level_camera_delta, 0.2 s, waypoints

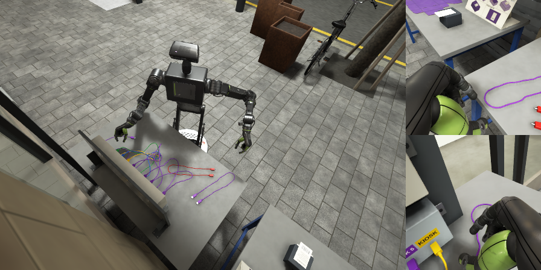R -509 1184 739, -7 69 -72, -99 1 11, 19, tips 15 24 125, 15 70 126, 6 44 74, -10 41 66, -21 39 60. L 339 1130 664, -50 80 -32, -54 0 84, 18, tips 15 -24 124, 15 -70 125, 7 -43 74, -10 -41 66, -21 -39 59. Base. Camera 1310, 6 82 57, 100 -8 0

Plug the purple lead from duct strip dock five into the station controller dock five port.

R496484521502481500499t500501499i500500500m500500500r500500500l500500500 L500500500500500500499t500500500i500500500m500500500r500500500l499500500 B500500500
